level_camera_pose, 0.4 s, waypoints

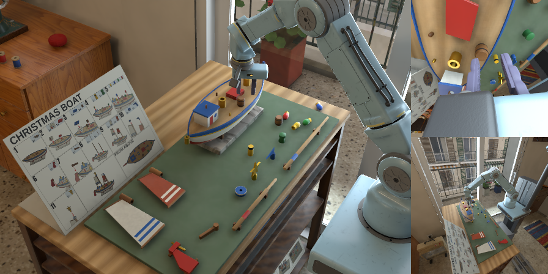R 105 880 1265, 0 100 1, 100 0 -7, 33. Base. Camera 1054, 0 65 76, 100 0 0
R526720566500600501600500493033 B500500500

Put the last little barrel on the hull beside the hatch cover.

R553733573500600500599500512033
